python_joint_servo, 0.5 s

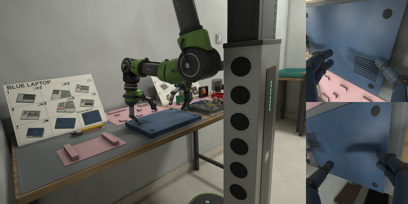R joints -3 -34 113 70 -74 86, 262 -48 66, 8 46 -88, -17 -87 -47, 87, tips 0 -57 145, 12 47 148, -12 47 147. L joints -4 -23 119 -12 -94 -98, 300 164 66, -10 -46 -88, 17 87 -47, 85, tips 0 46 147, 12 -56 146, -12 -55 146. Torso joints 725. Base. Camera -351 770 343, 68 -69 -24, -73 -68 -9
right.servo_j([-0.053, -0.589, 1.977, 1.221, -1.284, 1.494])
right.gripper.move(0.087)
right.move_thumb(0.000, -0.057, 0.145)
right.move_index(0.012, 0.047, 0.148)
right.move_middle(-0.012, 0.047, 0.147)
left.servo_j([-0.070, -0.407, 2.070, -0.212, -1.642, -1.712])
left.gripper.move(0.085)
left.move_thumb(0.000, 0.046, 0.147)
left.move_index(0.012, -0.056, 0.146)
left.move_middle(-0.012, -0.055, 0.146)
torso.move(0.725)
base.move(0.000, 0.000, 0.000)

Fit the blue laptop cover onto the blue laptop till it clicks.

right.servo_j([-0.054, -0.586, 1.974, 1.223, -1.283, 1.494])
right.gripper.move(0.096)
right.move_index(0.012, 0.056, 0.147)
right.move_middle(-0.012, 0.056, 0.146)
left.servo_j([-0.066, -0.403, 2.066, -0.210, -1.642, -1.717])
left.gripper.move(0.096)
left.move_thumb(0.000, 0.057, 0.145)
left.move_middle(-0.012, -0.056, 0.146)
